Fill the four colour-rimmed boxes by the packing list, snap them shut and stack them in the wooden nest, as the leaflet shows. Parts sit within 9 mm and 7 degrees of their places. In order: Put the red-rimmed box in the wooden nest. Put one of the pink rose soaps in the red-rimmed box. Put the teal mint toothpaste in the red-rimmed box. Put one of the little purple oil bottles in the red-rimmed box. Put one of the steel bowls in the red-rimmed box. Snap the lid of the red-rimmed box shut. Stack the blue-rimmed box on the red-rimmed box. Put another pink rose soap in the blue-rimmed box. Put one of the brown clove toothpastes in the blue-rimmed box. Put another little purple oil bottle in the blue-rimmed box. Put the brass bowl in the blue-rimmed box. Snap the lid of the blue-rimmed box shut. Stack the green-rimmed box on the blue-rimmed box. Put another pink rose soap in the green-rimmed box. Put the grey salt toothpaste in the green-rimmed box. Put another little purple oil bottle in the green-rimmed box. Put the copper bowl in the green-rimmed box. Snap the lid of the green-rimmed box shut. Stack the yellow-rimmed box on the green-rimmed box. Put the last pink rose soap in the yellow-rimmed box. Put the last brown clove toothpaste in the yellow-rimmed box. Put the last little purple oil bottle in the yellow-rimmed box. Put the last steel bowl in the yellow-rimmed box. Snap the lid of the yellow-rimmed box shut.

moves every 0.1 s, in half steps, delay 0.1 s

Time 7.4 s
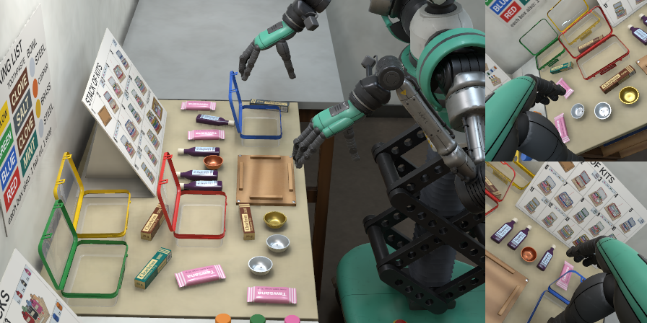C533 R520710676501600500400501494096t515488623i521606624m504606625r487607622l472604602e551677762 L547709581500600500600500505096t515512623i521394624m504394625r487393622l472396602e627721574

hold
B500503499
B502512498
B503524496
L499504491 B505535495
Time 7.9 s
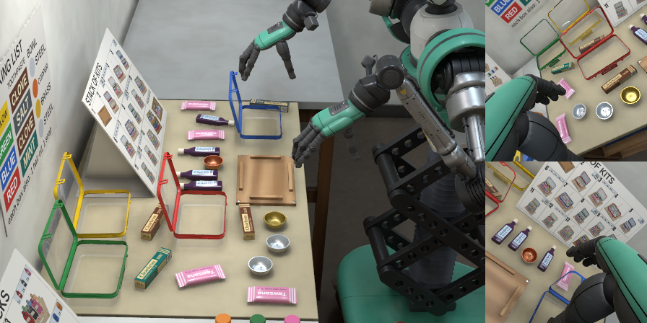C533 R520710674500600499400500495096t515488623i521606624m504606625r487607622l472604602e551677761 L546708580500600500600500504096t515512623i521394624m504394625r487393622l472396602e627721572

B506543493
B507550492
B507554491
B508555491
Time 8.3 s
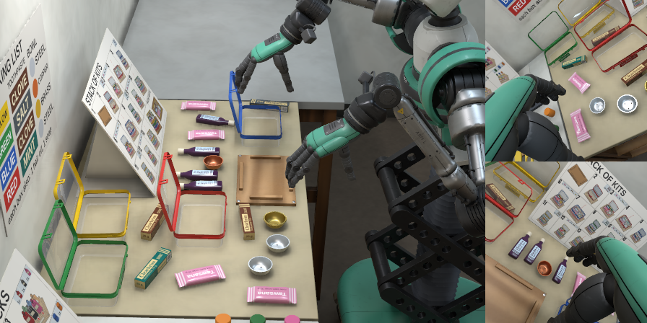C533 R518710656501600500400501497096t515488623i521606624m504606625r487607622l472604602e551677744 L542709561500600500600500502096t515512623i521394624m504394625r487393622l472396602e623721554

B507553491
B507549492
B506542493
B504533495
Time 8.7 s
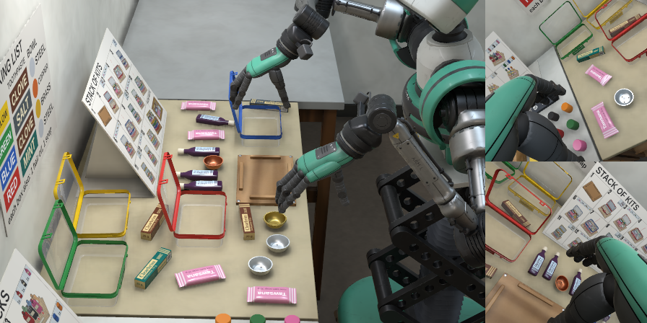C533 R515710637501600500400501499096t515488623i521606624m504606625r487607622l472604602e550677724 L537709541500600501600500500096t515512623i521394624m504394625r487393622l472396602e617721532

B502522497
B501510499
hold
hold
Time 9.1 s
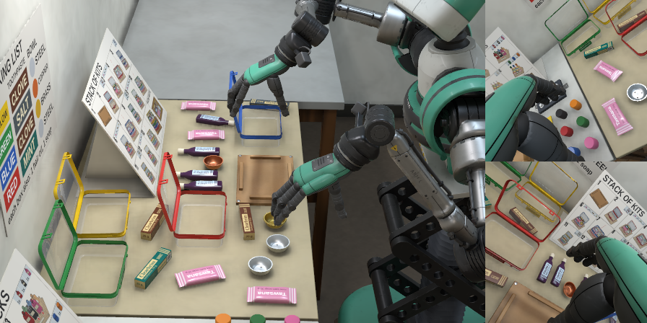C533 R514710630501600500400501500096t515488623i521606624m504606625r487607622l472604602e550677715 L535709534500600501600500499096t515512623i521394624m504394625r487393622l472396602e615721522

hold
hold
hold
hold
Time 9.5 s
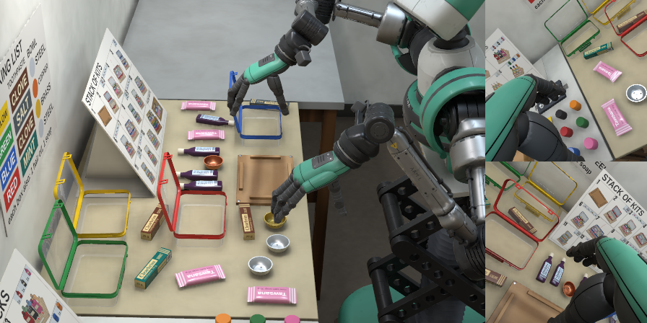C533 R514710630501600500400501500096t515488623i521606624m504606625r487607622l472604602e550677715 L535709534500600501600500499096t515512623i521394624m504394625r487393622l472396602e615721522

R501498502
hold
hold
E499499
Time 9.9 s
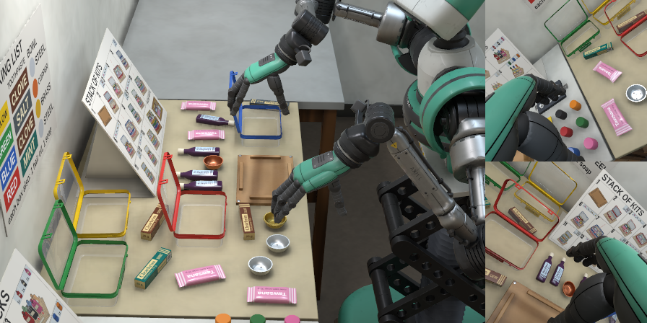C533 R514710631501600500400501500096t515488623i521606624m504606625r487607622l472604602e550677715 L535709535500600500600500499096t515512623i521394624m504394625r487393622l472396602e615721522

E485485
E461463
E440443
E437440
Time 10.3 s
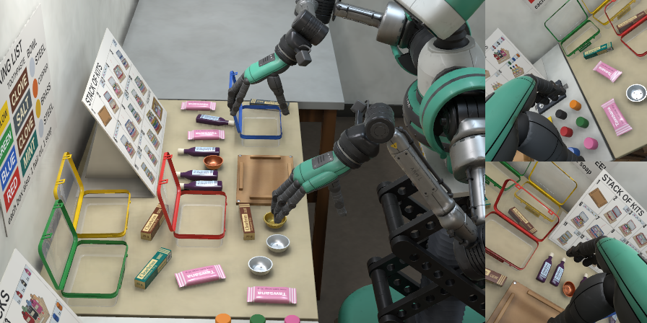C533 R514710630501600500400501500096t515488623i521606624m504606625r487607622l472604602e550677715 L535709534500600500600500499096t515512623i521394624m504394625r487393622l472396602e615721522

E455457
hold
hold
hold
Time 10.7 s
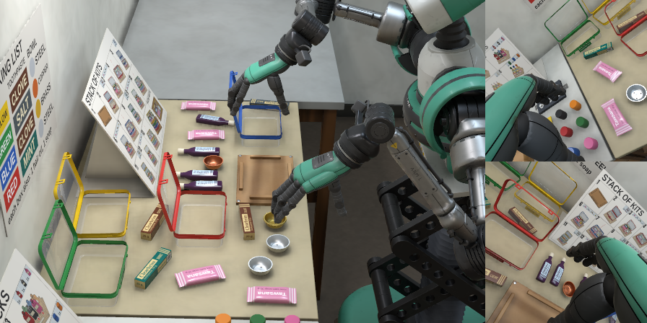C533 R514710630501600500400501500096t515488623i521606624m504606625r487607622l472604602e550677715 L535709534500600500600500499096t515512623i521394624m504394625r487393622l472396602e615721522

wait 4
Lr500502500
Li501500500m501500500r500520501l501508504
Li502500500r501551487l503537506
Li502500500m502500500r502561457l507561486
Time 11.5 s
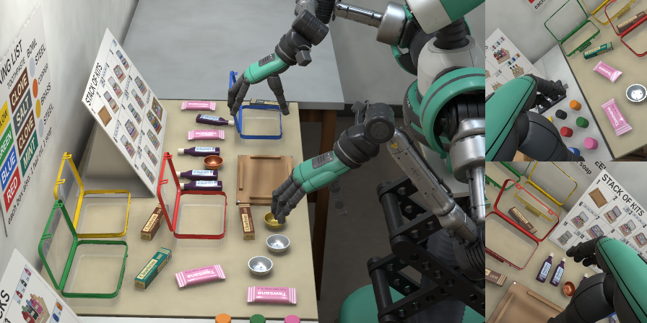C533 R514710630501600500400501500096t515488623i521606624m504606625r487607622l472604602e550677715 L535709534500600500600500499096t515512623i522395624m505394625r488420621l473410608e615721522

Lr502540448l506552460
Lr502513464l504525456
Lr501501488l500503472
Lr500500498l500500492
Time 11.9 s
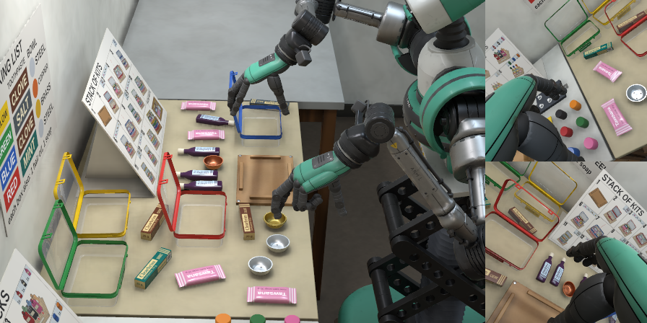C533 R514710630501600500400501500096t515488623i521606624m504606625r487607622l472604602e550677715 L535709534500600500600500499096t515512623i523394624m506394625r490460570l479462566e615721522

Lr500500498l501500498
Rr500499500 Lr500499497l501500498
Ri501500500m501500500r500480501l501492504 Lr500500498l500499498
Ri502500500m502500500r501448487l503463506 Lr500500498
Ri502500500r502438457l507439486
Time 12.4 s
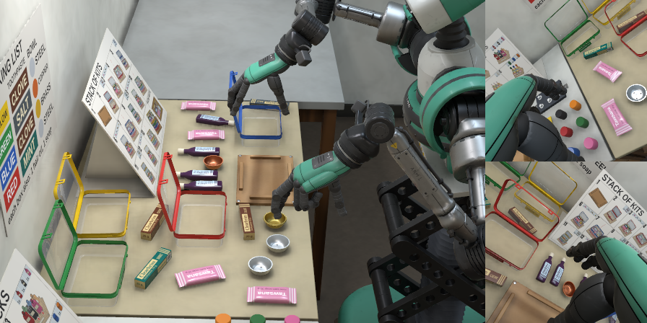C533 R514710630501600500400501500096t515488623i522605624m505606625r487592623l473598605e550677715 L535709534500600500600500499096t515512623i523394624m506394625r490460567l479461560e615721522

Rr502460448l506448460
Rr502488463l504475456
Rr501499488l500497472
Rr500500498l500500492
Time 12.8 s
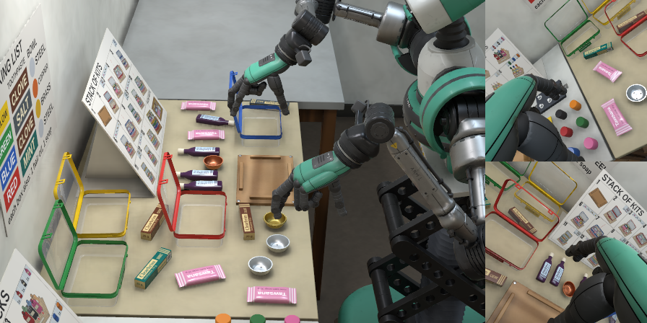C533 R514710630501600500400501500096t515488623i523606624m506606625r490540570l479538566e550677715 L535709534500600500600500499096t515512623i523394624m506394625r490460566l479461560e615721522

Rr500500498l501500498
Rr500500498l501500498 L498500502
Rr500500498l500501498 L494500506502502500500
Rr500500498 L488500510502506502500e488500502
L480500516502508502500e484500502
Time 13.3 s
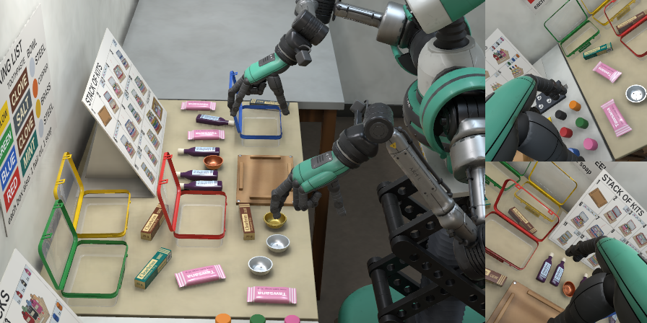C533 R514710630501600500400501500096t515488623i523606624m506606625r490540568l479539560e550677715 L534709535500600501600500498096t515512623i523394624m506394625r490460566l479461560e615721522

L472500522504510502500e480496500
L468500528504510502500e476494500
L462500534506512504500e472496502
L458500538506516504500e470494502
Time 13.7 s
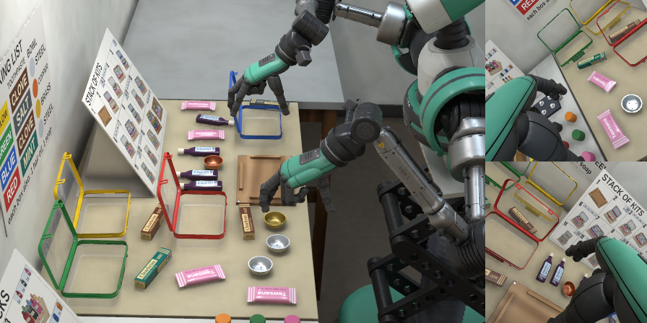C533 R514710630501600500400501500096t515488623i523606624m506606625r490540566l479539560e550677715 L529709540499600503600501491096t515512623i523394624m506394625r490460566l479461560e610720522

L456500542506516504500e466492502
L454500546506516504500e464488502
L450500548506516504500e464484504
L450498548504516504500e464482504
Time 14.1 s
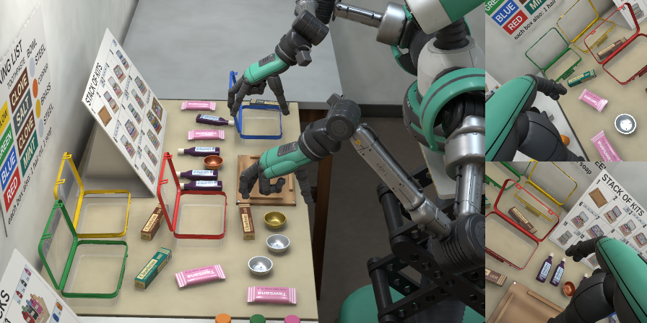C533 R514710630500600500400500500096t515488623i523606624m506606625r490540566l479539560e549677715 L519709549498600507598503479096t515512623i523394624m506394625r490460566l479461560e603717522

L452498548504516504500e464478504
L452500546502514504500e466476502
L452500540502512504500e470472502
L456502536502512504500e472470502
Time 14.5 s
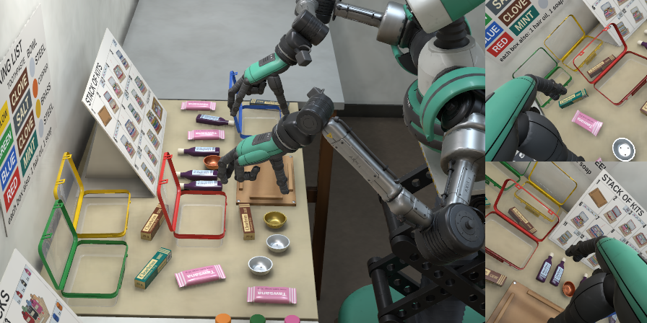C533 R514710630500600500400500500096t515488623i523606624m506606625r490540566l479539560e550677715 L508708560497600509595505468096t515512623i523394624m506394625r490460566l479461560e595712523

L458502530500510504500e478468500
L460504522e480466500
L462502516500504504500e486464498
L464504508498502504500e490464498
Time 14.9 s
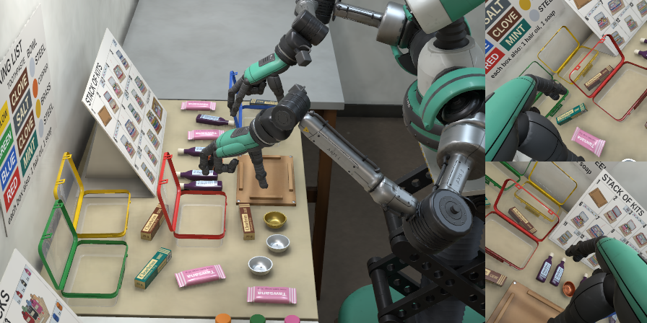C533 R514710630501600500400501500096t515488623i523606624m506606625r490540566l479539560e550677715 L499709567497600509592506461096t515512623i523394624m506394625r490460566l479461560e589705523

L468504500e494468498
L470504492498498504500e496468498
L474504488496498504500e498470498
L476502484496496504500e500472498
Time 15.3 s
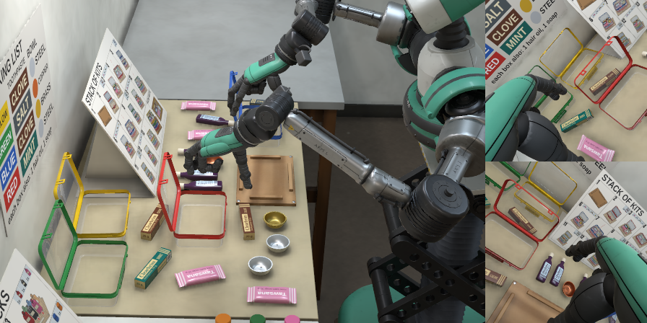C533 R514710630500600500400500500096t515488623i523606624m506606625r490540566l479539560e550677715 L492710567495600507591507460096t515512623i523394624m506394625r490460566l479461560e587698523

L478502482498494504500e500474498
L482502480498494502500e502478498
L486502480498496502500e504482498
L488500480498496502500e506488498
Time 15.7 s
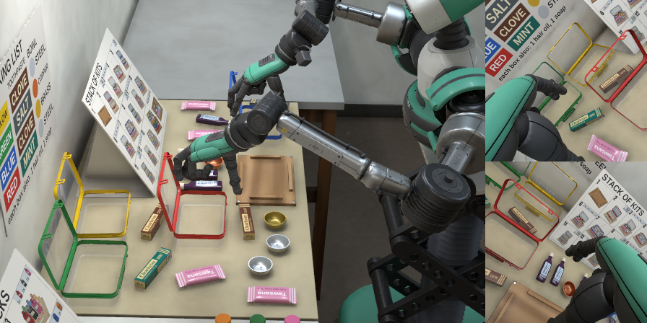C533 R514710630501600500400501500096t515488623i523606624m506606625r490540566l479539560e549677715 L487711564494600505593508463096t515512623i523394624m506394625r490460566l479461560e587693523

L492500484498496502500e500490500
L494500490e500492500
L498500494e504494498
L500500498
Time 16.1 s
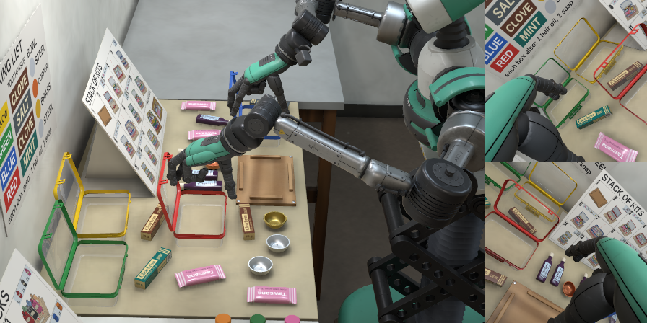C533 R514710630500600500400500500096t515488623i523606624m506606625r490540566l479539560e550677715 L484711560492600503593508465096t515512623i523394624m506394625r490460566l479461560e587690523

L500498500
hold
hold
hold
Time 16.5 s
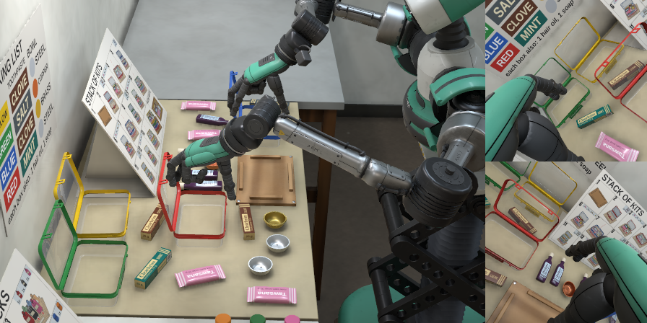C533 R514710630501600500400501500096t515488623i523606624m506606625r490540566l479539560e549677715 L484711560492600503593508465096t515512623i523394624m506394625r490460566l479461560e587690523

hold
R502504498496502496500
R506510494490502492500e502498506
R510516490486504486500e502502510
R514518488480506482500e502502510
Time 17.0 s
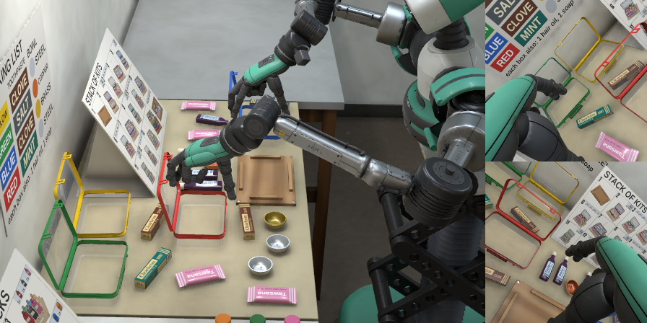C533 R514711630503600496400503501096t515488623i523606624m506606625r490540566l479539560e550677715 L484711560492600503593508465096t515512623i523394624m506394625r490460566l479461560e587690523

R516520484474510476500e502506514
R520522480470512472500e504506520
R524522478464516466500e506504524
R528516474460522460500e506508526
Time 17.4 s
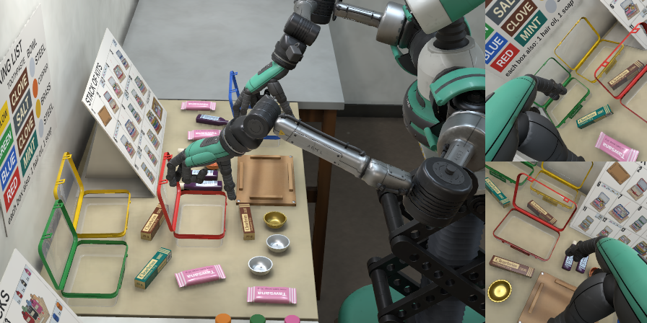C533 R518715625519596478402521506096t515488623i523606624m506606625r490540566l479539560e550678718 L484711560492600503593508465096t515512623i523394624m506394625r490460566l479461560e587690523

R528508472454528452500e506510526
R524502470450534446500e508510530
R518488470448540440500e510510532
R512476472446548434500e512512536
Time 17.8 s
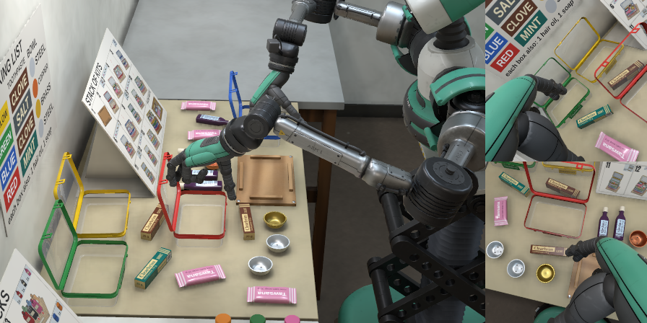C533 R525717618540572444417555512096t515488623i523606624m506606625r490540566l479539560e552680724 L484711560492600503593508465096t515512623i523394624m506394625r490460566l479461560e587690523

R498462476444554428500e514512538
R482450484441560422500e516514540
R462440494439564416500e518512540
R442432506437568410500e518512538
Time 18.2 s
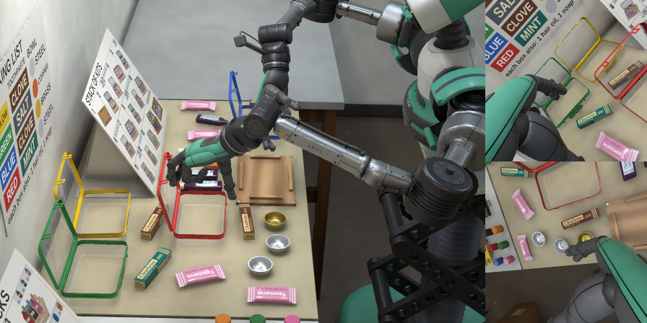C533 R525707611535520408462592505096t515488623i523606624m506606625r490540566l479539560e554682731 L484711560492600503593508465096t515512623i523394624m506394625r490460566l479461560e587690523

R424426520437568408500e518508534
R414424537437568406500e522508538
R406424555437566404500e524506538
R404430569435562404500e524504536
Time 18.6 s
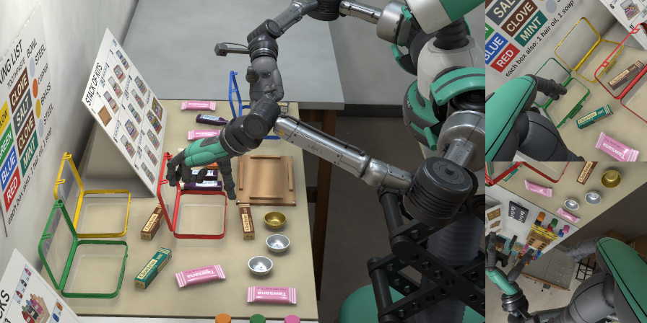C533 R508690614480470407522591466096t515488623i523606624m506606625r490540566l479539560e558683739 L484711560492600503593508465096t515512623i523394624m506394625r490460566l479461560e587690523

R407436581433558406500e522500530
R415446589433556408500e524502532
R423458593433552410500e522502528
R435474594433548412500e524500528
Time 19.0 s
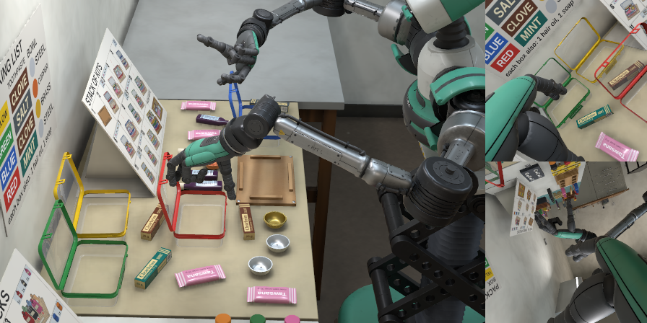C533 R486677632422471445544537418096t515488623i523606624m506606625r490540566l479539560e563683746 L484711560492600503593508465096t515512623i523394624m506394625r490460566l479461560e587690523

R449488594433544412500e524498526
R463504590435542414500e522502524
R475516584439540416500e522500522
R487528578441538418500
